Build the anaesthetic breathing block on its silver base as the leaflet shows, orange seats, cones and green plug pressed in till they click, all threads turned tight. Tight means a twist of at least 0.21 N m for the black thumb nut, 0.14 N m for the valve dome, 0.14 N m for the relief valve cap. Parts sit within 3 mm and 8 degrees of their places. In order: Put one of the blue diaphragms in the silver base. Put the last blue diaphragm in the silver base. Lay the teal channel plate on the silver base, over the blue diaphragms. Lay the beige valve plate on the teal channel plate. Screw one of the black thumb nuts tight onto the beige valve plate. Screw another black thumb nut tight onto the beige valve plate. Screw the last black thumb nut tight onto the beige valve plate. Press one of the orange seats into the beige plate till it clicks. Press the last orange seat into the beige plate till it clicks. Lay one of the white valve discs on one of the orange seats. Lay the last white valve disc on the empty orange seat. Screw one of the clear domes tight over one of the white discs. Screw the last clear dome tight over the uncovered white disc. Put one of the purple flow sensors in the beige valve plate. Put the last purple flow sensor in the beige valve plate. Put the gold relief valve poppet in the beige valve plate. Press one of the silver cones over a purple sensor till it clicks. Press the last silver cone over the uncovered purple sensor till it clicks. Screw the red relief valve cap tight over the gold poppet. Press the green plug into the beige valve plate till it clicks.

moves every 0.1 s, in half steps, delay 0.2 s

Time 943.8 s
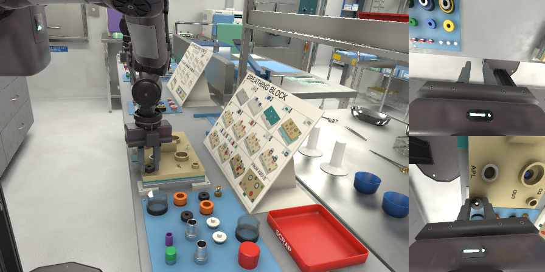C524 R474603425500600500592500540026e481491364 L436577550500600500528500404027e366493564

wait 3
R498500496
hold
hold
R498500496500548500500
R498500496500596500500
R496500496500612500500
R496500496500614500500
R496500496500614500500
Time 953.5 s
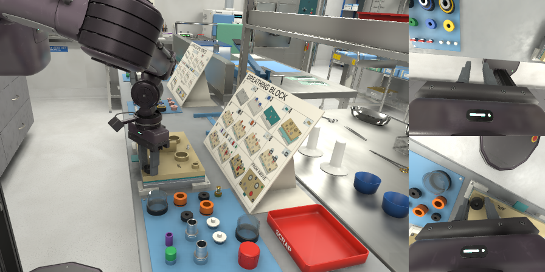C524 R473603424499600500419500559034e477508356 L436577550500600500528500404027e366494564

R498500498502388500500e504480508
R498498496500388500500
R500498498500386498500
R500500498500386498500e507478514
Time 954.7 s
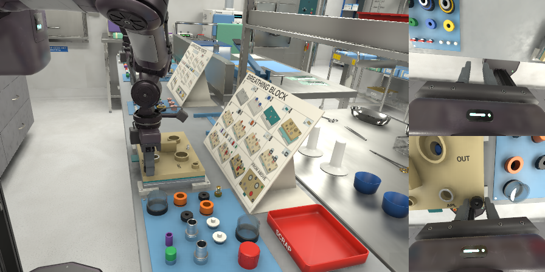C524 R473603424500600499541499409034e481495362 L436577550500600500528500404027e366493564

R498498498500388500500
R498502494500388500500e500508498
R502496498500386500500
R498500498500388500500e502500506
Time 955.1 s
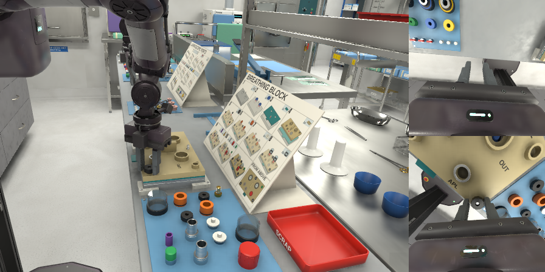C524 R473604424500600500596500473034e481492364 L436577550500600500528500404027e366494564

R498500500500388500500e500502500 Le506496502
R498500496500394500466
R498498496500434500500
hold
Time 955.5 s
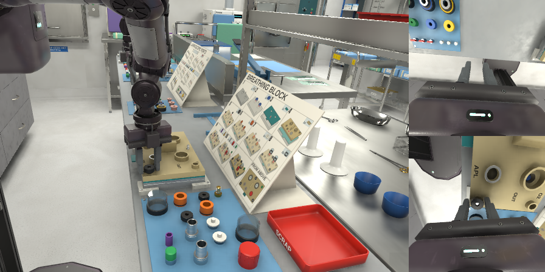C524 R473603424500600500583500556034e481492364 L436577550500600500528500404027e366492564

hold
R498500496500500500500
hold
hold
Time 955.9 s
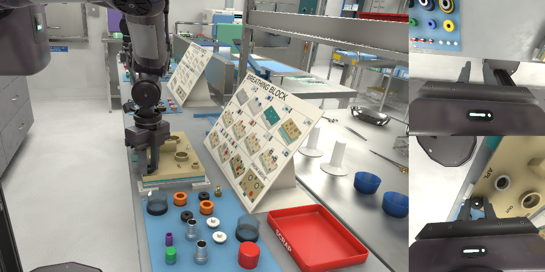C524 R473603424500600500563500577027e481491364 L436577550500600500528500404027e366493564

hold
R498500496500548500500
R498500496500596500500
R498500496500612500500
R498500496500612500500
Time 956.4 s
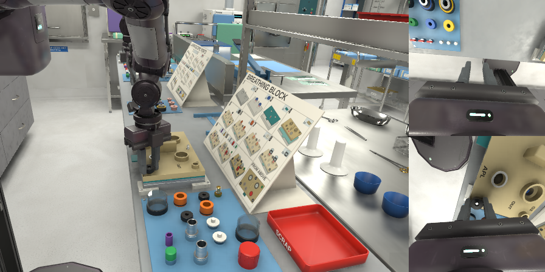C524 R473603424500600500581500559027e481492364 L436577550500600500528500404027e366493564

R498500496500612500500e500518490
R496500496500612500500
R496500496500612500500
R496500496500612500500
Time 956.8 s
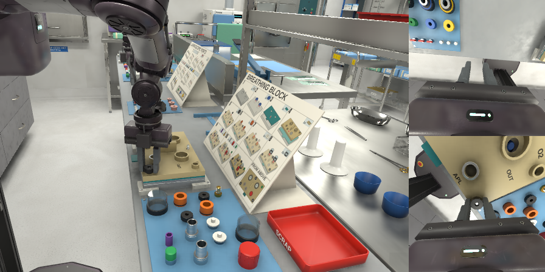C524 R474603424500600500597500477027e480497361 L436577550500600500528500404027e366493564

R496500496500612500500
R496500496500614500500e496520496
R496500496500614500500
R496500496500612500500
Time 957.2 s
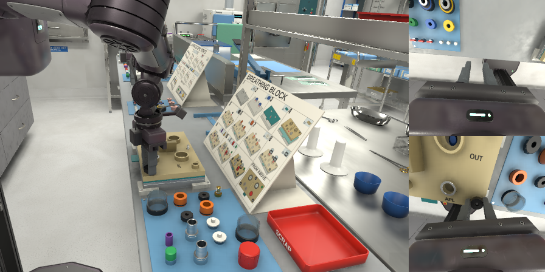C524 R474603424500600500545500411027e479502358 L436577550500600500528500404027e366493564

R496500496500612500500e496518496
R496500496500612500500
R496500496500612500500
R496500498500612500500e498512500
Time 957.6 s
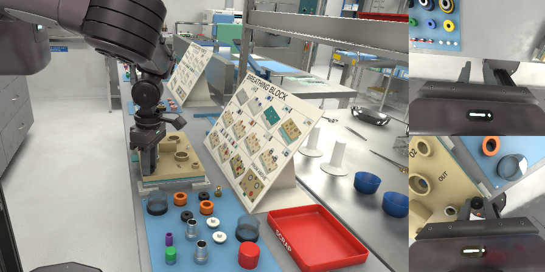C524 R474603424500600500461500408027e478506356 L436577550500600500528500404027e366493564

R496500498500612500500e504492506
R496500498500612500500
R496500498500612500500e500502502
R496500498500614500500e502496504
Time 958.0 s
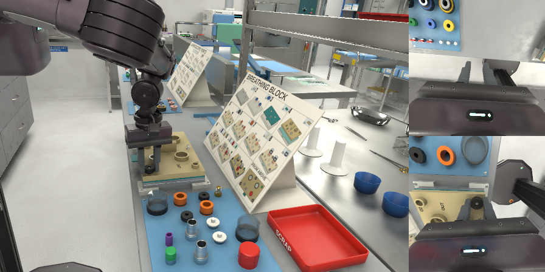C524 R474603424500600500405500470027e478508356 L436577550500600500528500404027e366493564

R496500498500614500500
R498500498500604500500
R498500498500566500500
hold
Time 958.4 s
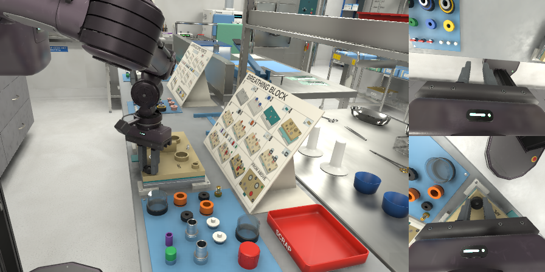C524 R473603424500600500415500552025e477508356 L436577550500600500528500404027e366493564

R498500498
hold
R498500498502504500510
Re502492502
hold
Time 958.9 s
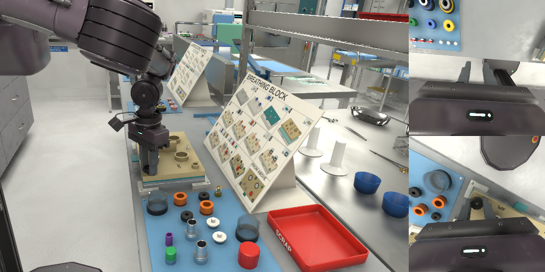C524 R473603424500600500426500567025e477510355 L436577550500600500528500404027e366493564

R498500498500502500500
hold
hold
hold
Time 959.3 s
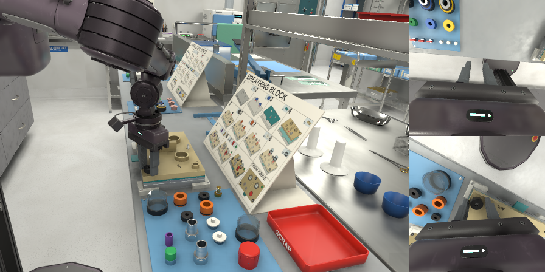C524 R473604424500600500426500567035e477509355 L436577550500600500528500404027e366493564

hold
R500482498e504482502
R502464496500492500500e506464504
R512462493500466500500e508442506
R522470491500440500500e506444502
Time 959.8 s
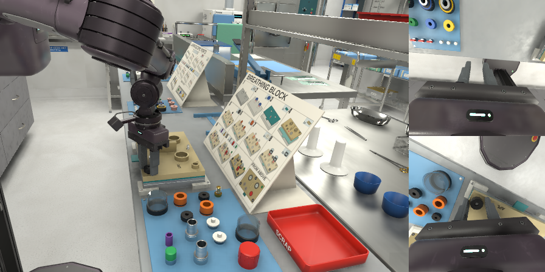C524 R473602424500600500426500568035e477507355 L436577550500600500528500404027e366493564

R532482489500418500500
R537494484500402500500
R541500482500396500500
R541502484500396500507
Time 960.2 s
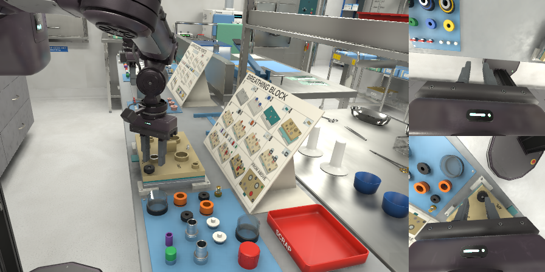C524 R478596423500600500405500531035e478497355 L436577550500600500528500404027e366493564

R539500486500396500500
R539500486500394500500
R539500484500394500500
R539500484502396500500e502476510
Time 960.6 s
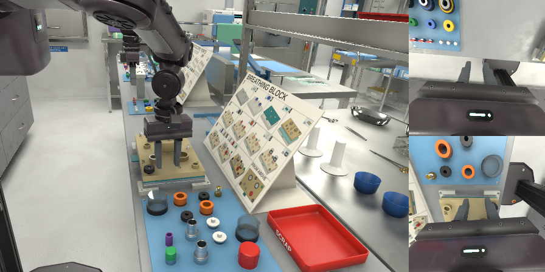C524 R488596420500600500411500454039e478494354 L436577550500600500528500404027e366493564

R539500484502396500500 Le506498502
R541500484500394498500
R539502484500394498500
R539500486502396500500
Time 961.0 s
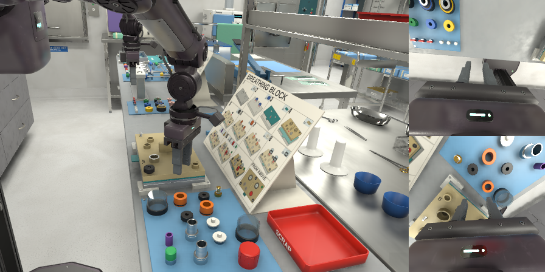C524 R497596417499600500473500404042e478489356 L436577550500600500528500404027e366493564

R539500484500398500500e502492508
R537502484500402498500e502506506
R526524489500426500500e507522512
R516542493500454500500e509528518
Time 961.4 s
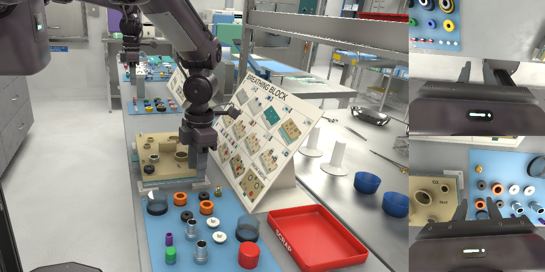C524 R506597414500600500551500414042e479487357 L436577550500600500528500404027e366493564

R506542496500478500500
R500530496
R498512498
R498502498
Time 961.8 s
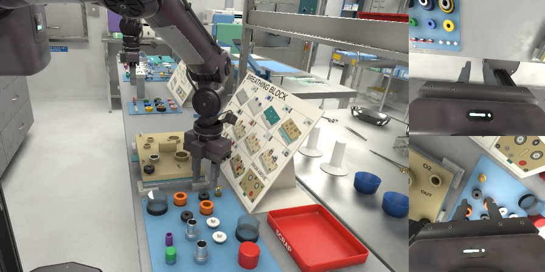C524 R511603412500600499580500440042e480491360 L436577550500600500528500404027e366493564

hold
hold
R498508498
R498520498
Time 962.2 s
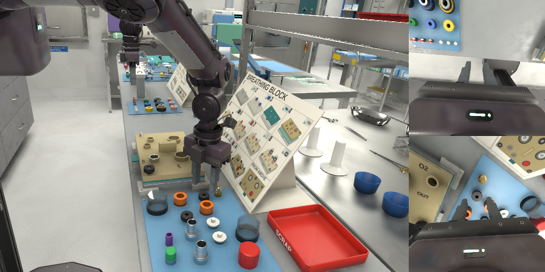C524 R511606412500600499580500440042e480492360 L436577550500600500528500404027e366493564

R498530498
R498536498
R498530498e500534504
R500518498
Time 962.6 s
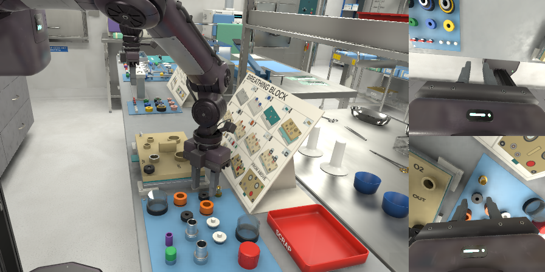C524 R510610413500600499580500440042e480495362 L436577550500600500528500404027e366493564

R500508496
R498502498
hold
R498498498502500500460
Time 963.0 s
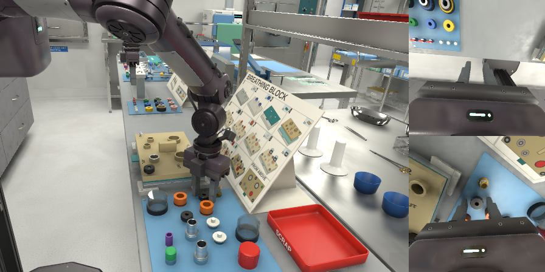C524 R511615412500600499580500440042e480499362 L436577550500600500528500404027e365494564

R498498498502500500460
R500498498500500500460
hold
R498500498500500500463
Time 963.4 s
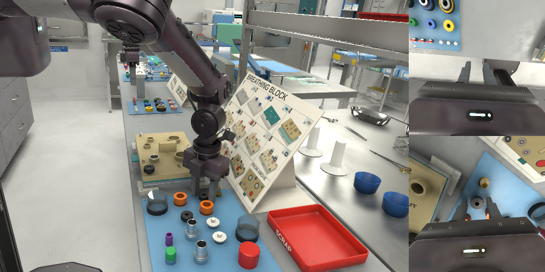C524 R510615412500600500580500440042e480500361 L436577550500600500528500404027e366494564

hold
hold
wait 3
R498482498
R498458498
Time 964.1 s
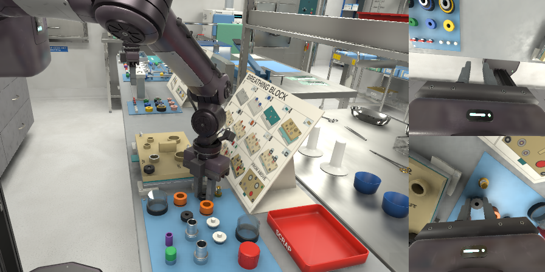C524 R511615413500600500580500440026e480500362 L436577550500600500528500404027e366494564

R498426498
R492404506500496500500
R471416533500482500500
R447444566500466500500
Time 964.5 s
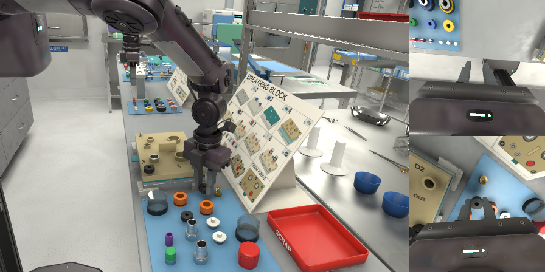C524 R510606413500600500580500440026e479495359 L436577550500600500528500404027e366494564

R432472585498456500500
R426486593500452500500
R424492595500450500500
R424492595500452500500e510488592
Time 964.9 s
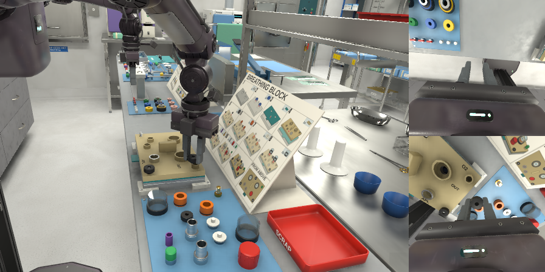C524 R503593423500600500590500456026e480488363 L436577550500600500528500404027e366494564

R424492593502452502500e504490594
R424492593502450502500
R424492593502452500500
R424490593500452500500
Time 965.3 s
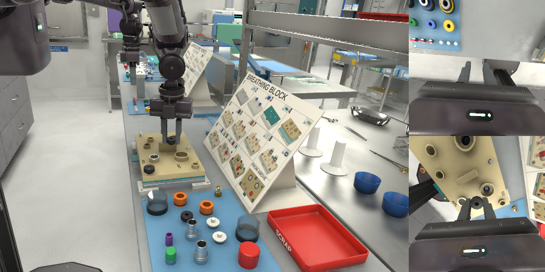C524 R484591447500600500600500497026e482486382 L436577550500600500528500404027e366493564

R424490593500452500500
R426492591502452500500
R435496579502458500500
R449500560502468500500
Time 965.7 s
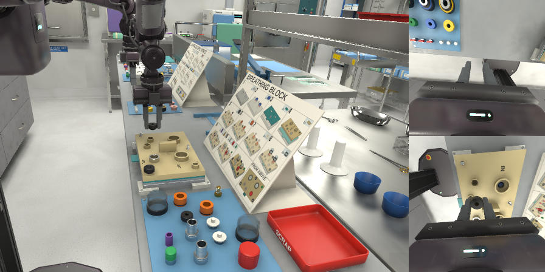C524 R467589469500600499594500534026e479486404 L436577550500600500528500404027e366493564

R471512531502482500500
R492520506
R500514496
hold
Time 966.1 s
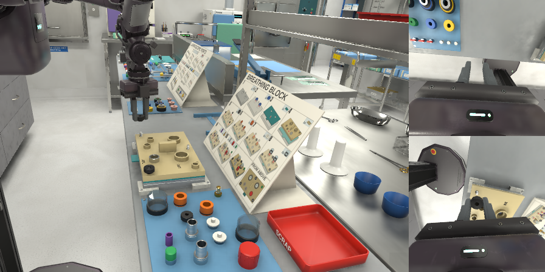C524 R456590483500600500583500556026e473486419 L436577550500600500528500404027e366493564

hold
hold
hold
hold
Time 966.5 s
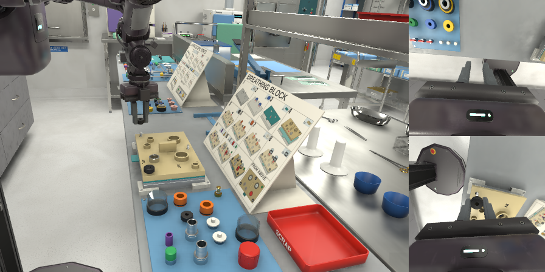C524 R456592483500600500583500556026e473488419 L436577550500600500528500404027e366493564

R502498498
hold
hold
hold
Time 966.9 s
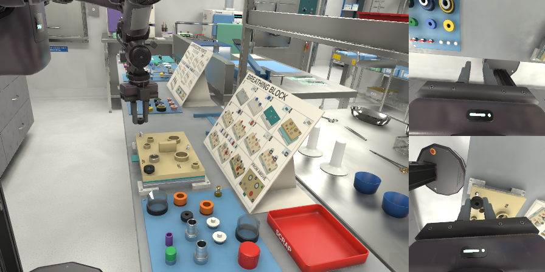C524 R456592483500600500583500556026e473488419 L436577550500600500528500404027e366493564

R498500498500488500500
R498504496500474500500
R498512496500466500500
R498520496500466500500
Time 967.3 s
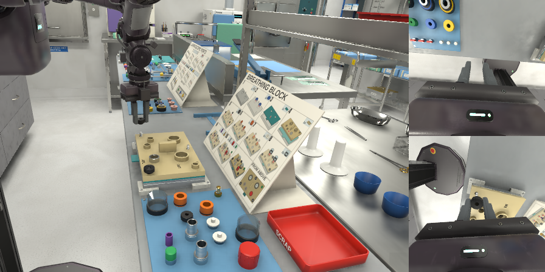C524 R457592483500600500580500559026e473487419 L436577550500600500528500404027e366493564

R498526498500480500500
R498530498500494500500
R498520498
R498510496500492500500
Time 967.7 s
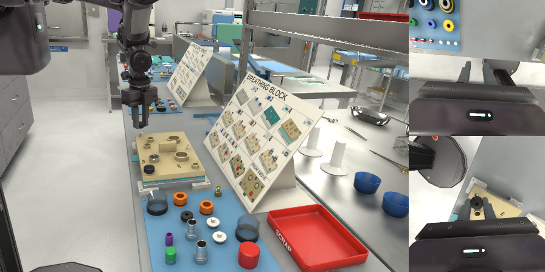C524 R456597483500600500566500575026e471488421 L436577550500600500528500404027e366493564

R498506496500454500500e496500506
R498506498500412500500e494494508
R498504498500396500500
R500502498500400500500
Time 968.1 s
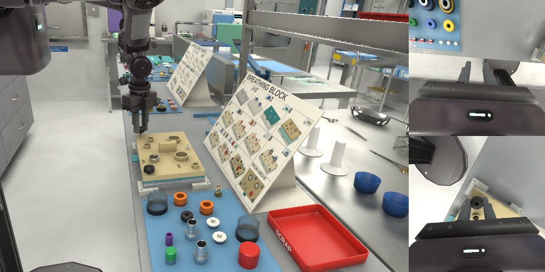C524 R456600483500600500553500585026e471490422 L436577550500600500528500404027e366493564

R498500496500438500500
R498500496502480500500
hold
R500498496500500500500
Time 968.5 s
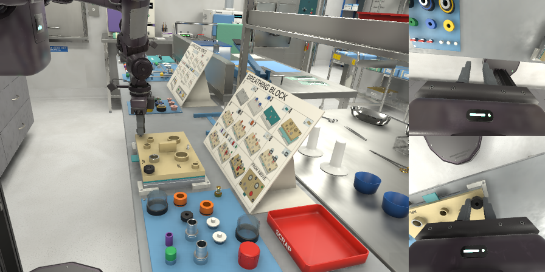C524 R456601483500600500489500599026e468485425 L436577550500600500528500404027e366493564

R500498498
R498504498
R498510498500508500500
R498506498500548500500
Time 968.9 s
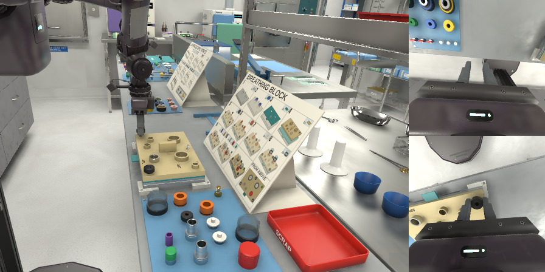C524 R457601483500600500487500599026e468485425 L436577550500600500528500404027e366493564

R498500498500590500500
R498500498500608500500
R498500498500612500500
R498500498500612500500
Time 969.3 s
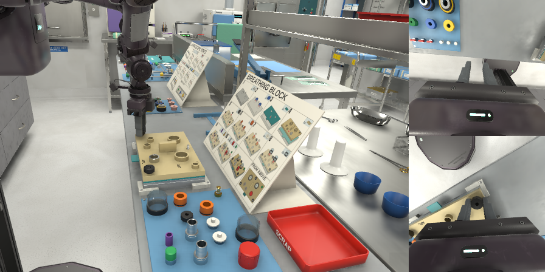C524 R457603483500600500523500597026e470489424 L436577550500600500528500404027e366493564

R498500498500612500500
R498500498500612500500
R498500498500612500500
R498500498502610500500
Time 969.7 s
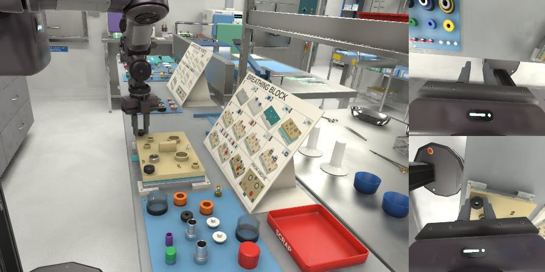C524 R456603483500600500589500546026e473498420 L436577550500600500528500404027e366493564

R498500498502610500500
R498500498500612500500
R498500498500612500500e496512504
R498500498500612500500e496498508
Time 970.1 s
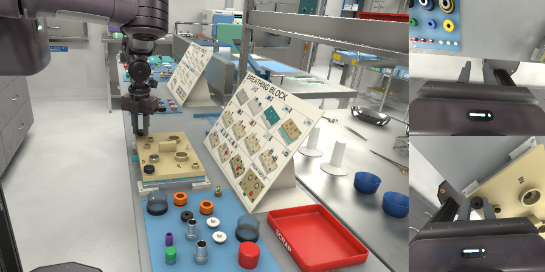C524 R456603483500600500593500463026e474506416 L436577550500600500528500404027e366493564

R498500498500612500500e498502502
R500500498500610500500e498498504
R500500498500610500500e498498504
R500500498500612500500e498502504
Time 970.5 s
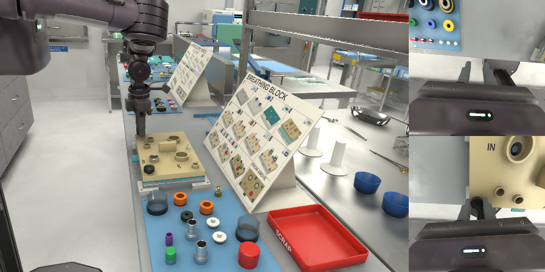C524 R456603483500600500532500405026e474508416 L436577550500600500528500404027e366493564

R500500498500612500500e498500504
R500498498500612500500e498504502
R500498498500612500500e498498504
R500498498500612500500e498502502
